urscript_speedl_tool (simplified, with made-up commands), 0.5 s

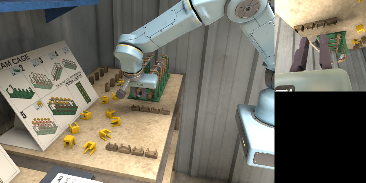R -1 331 762, 10 92 37, -96 0 27, 22. Base. Camera 468, 0 39 92, 100 0 0

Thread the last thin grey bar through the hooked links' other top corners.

speedl(in_tool([0.001, -0.008, 0.000, 0.00, 0.00, 0.00]), a=5)
rq_move(254)
set_base([0.000, 0.000, 0.000])
